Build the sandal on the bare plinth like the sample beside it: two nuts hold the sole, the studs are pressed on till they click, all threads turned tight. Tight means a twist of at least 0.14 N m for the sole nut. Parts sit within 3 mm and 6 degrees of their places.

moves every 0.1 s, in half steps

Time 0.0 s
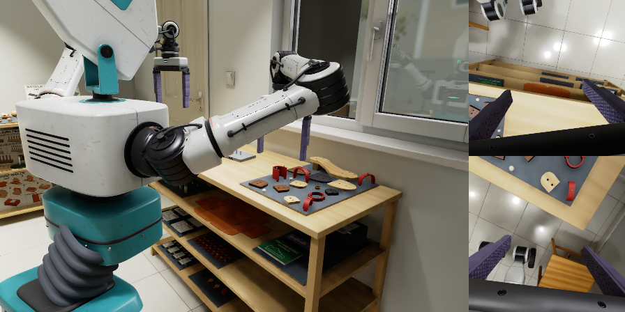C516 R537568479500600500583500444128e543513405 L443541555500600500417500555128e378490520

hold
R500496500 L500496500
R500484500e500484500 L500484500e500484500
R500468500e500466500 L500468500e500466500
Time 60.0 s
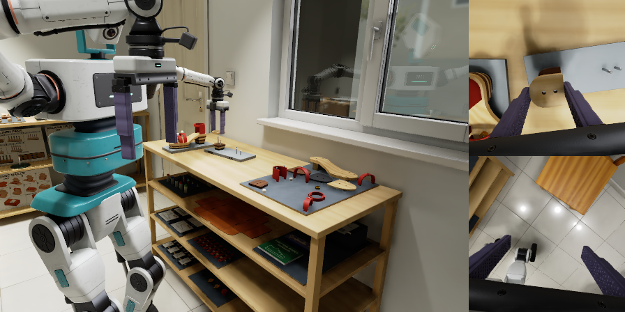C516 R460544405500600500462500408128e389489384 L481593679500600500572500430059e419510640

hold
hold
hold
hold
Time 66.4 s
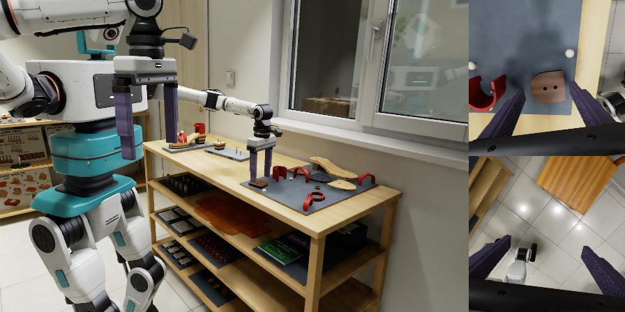C516 R460544405500600500462500408128e389490384 L529613549500600500432500426079e478541605

L497528500
L497530500
L500526500
L500514500
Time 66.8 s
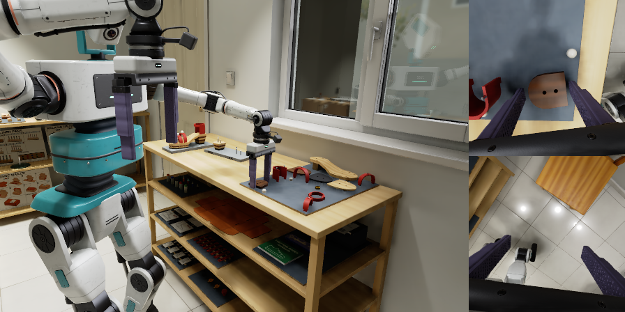C516 R460544405500600500462500408128e389490384 L529618550500600500432500427079e478543604

hold
hold
L498502499500500500460
L500502500500500500460
L500502500500500500460
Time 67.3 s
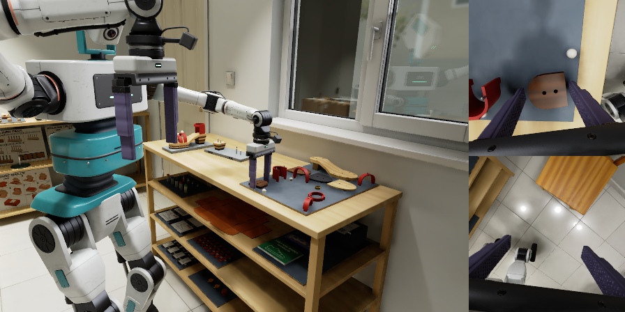C516 R460544405500600500462500408128e389490384 L529618550500600500432500427069e478543604

L500502500500500500460
L500502500500500500490
L500502500500500500490
L500502500500500500490
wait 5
L500476500
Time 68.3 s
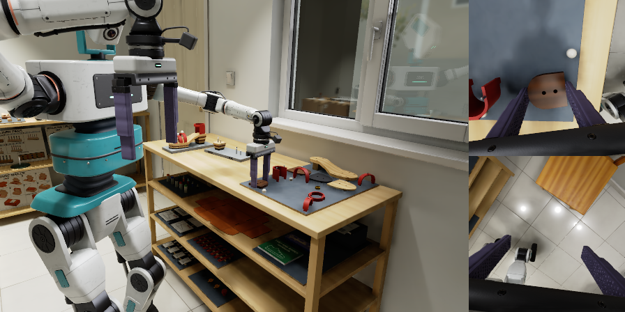C516 R460544405500600500462500408128e389490384 L529618550500600500432500427065e478543604

L500444500
L501412498
L498398506500498500500
L488408536500488500500
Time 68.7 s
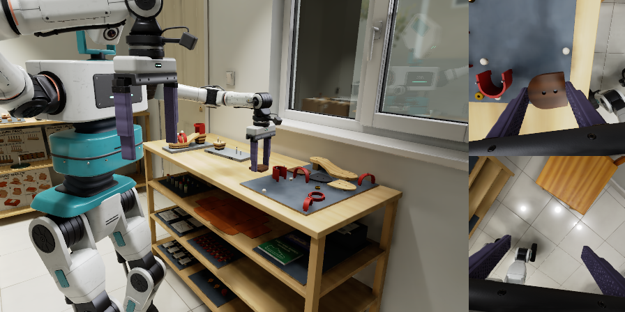C516 R460544404500600500462500408128e389490384 L528599551501600500433500426065e478537606

L475432569500476503500
L465464597500468503500
L460488613499462502500
L458500619499458502500
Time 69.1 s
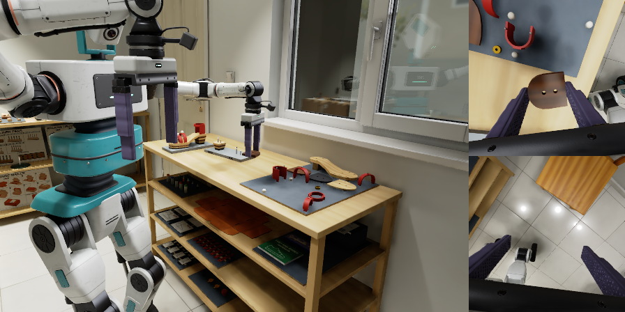C516 R460544405500600500462500408128e389490384 L521592569500600500451500413065e467531621

L458500619502458501500
L457500621502460501500
L457500621500460500500
L457500621500460500500
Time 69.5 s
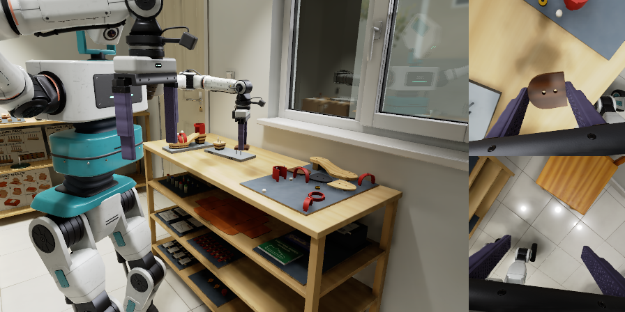C516 R460544405500600500462500408128e389490384 L511592599500600500484500401065e447521634

L458500619502458501500
L458500619502458501500
L456500620500460500500
L457500621500460500500e437472510
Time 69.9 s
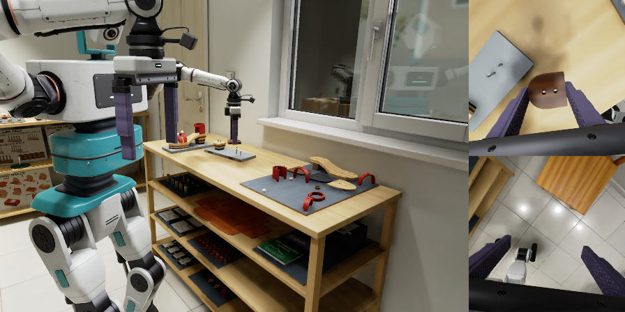C516 R460544405500600500462500408128e389490384 L501592625500600500515500401065e430511639

L457500621502458501500
L457500621502458501500
L457500621502460501500
L458500619500460500500
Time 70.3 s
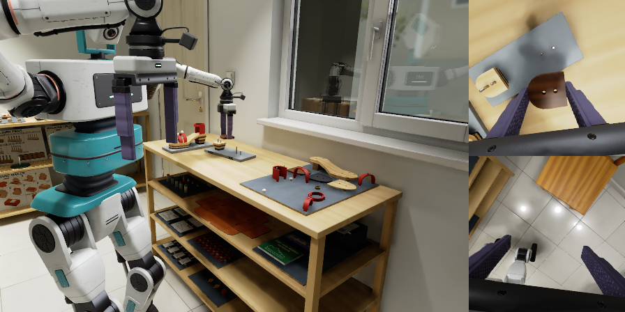C516 R460544405500600500462500408128e389489384 L492592652500600499545499411065e421507639

L458500617502460501500e482502501
L461500609503464500500
L467500596503468500500
L474506573502474501500
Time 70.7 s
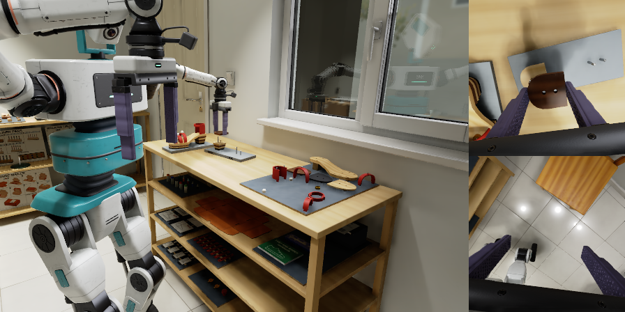C516 R460544405500600500462500408128e389489384 L484592674500600499567499426065e419508640

L484514551502482501500
L492520527
L497520508
L500512500501500498500
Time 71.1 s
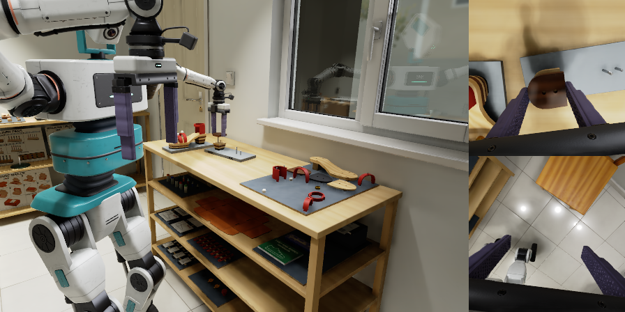C516 R460544405500600500462500408128e389489384 L482597679500600500571500430065e421509640

hold
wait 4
L503500500
hold
L500500500
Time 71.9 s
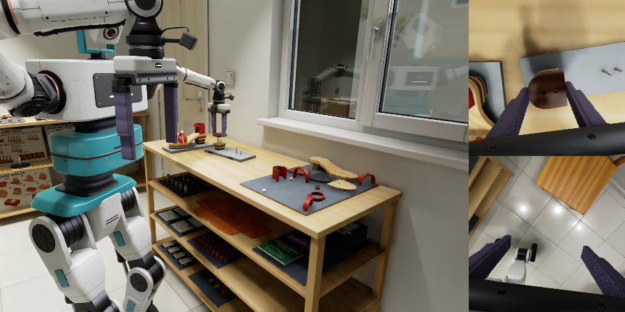C516 R460544405500600500462500408128e389489384 L482597679500600500571500430065e421509640

hold
hold
L500506500
L500512500
L500516500
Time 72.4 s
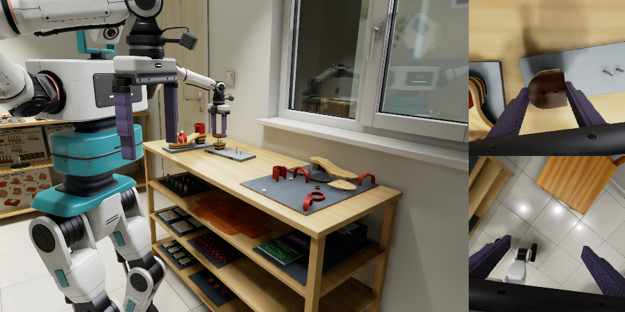C516 R460544405500600500462500408128e389489384 L482598679500600500571500430065e421509640

L498520499
L498528499
L501532498
L500530500
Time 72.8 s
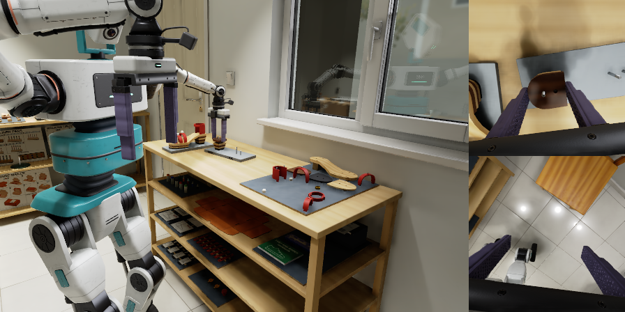C516 R460544405500600500462500408128e389489384 L482603679500600500571500430065e423511640

L500520500
L500508500
L500502500
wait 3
L500500500500500500510
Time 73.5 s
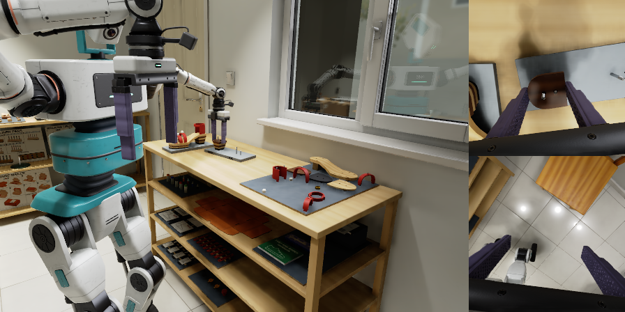C516 R460544405500600500462500408128e389489384 L482606679500600500571500430065e424512640

hold
hold
hold
L500496500
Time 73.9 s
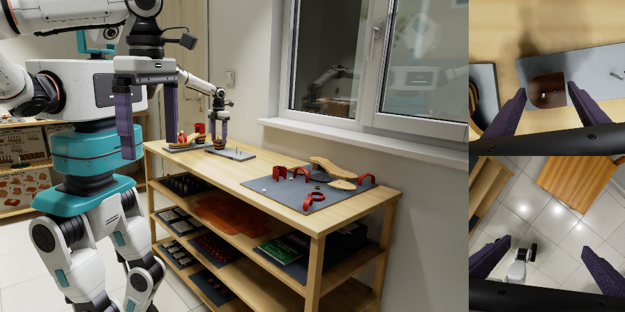C516 R460544405500600500462500408128e389489384 L482606679500600500571500430075e424512640

L500476500
L501454498500502500518e484492501
L509432492500510500500e486486499
L520422480500522500500e491484498
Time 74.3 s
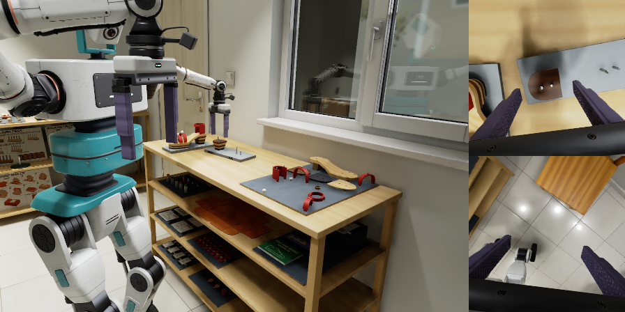C516 R460544405500600500462500408128e389489384 L483597678500600500569500428093e421509640

L539446462500542500500e508494499
L558478448499560502500e527510498
L566498440499570502500
L568504439500572500500
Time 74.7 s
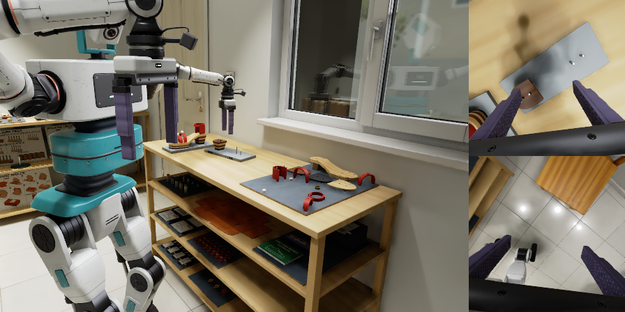C516 R460544405500600500462500408128e389489384 L496589666500600500528500404093e426510639

L566506437500572500500
L565506439500570500500
L564506443500566500500
L559504447500562500500
